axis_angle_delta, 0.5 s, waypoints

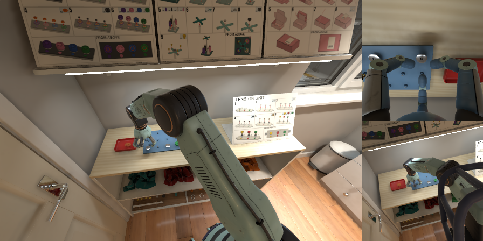R 560 163 54, 1 0 -100, 73 69 1, 33, tips 0 -25 133, 21 12 132, -21 12 132. Base. Head -25 42. Camera 48 174 666, 67 -31 -67, -42 -91 0

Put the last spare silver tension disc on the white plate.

position: 0.0 0.0 -1.7; rotation: 0.42 0.91 0.00 0.5; gripper: 3.3; thumb: 0.0 0.0 0.0; index: 0.0 0.0 0.0; middle: 0.0 0.0 0.0
base: 0.0 0.0 0.0
